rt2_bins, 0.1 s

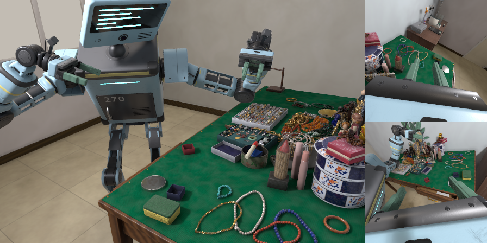R 413 -56 318, 12 92 -37, 99 -14 -3, 110. L 494 480 309, 83 -38 -41, -38 -92 10, 34. Camera 1335 219 532, -92 4 -40, 6 100 -4

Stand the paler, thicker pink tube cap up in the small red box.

0 128 128 128 128 128 128 0 135 139 115 133 134 138 176
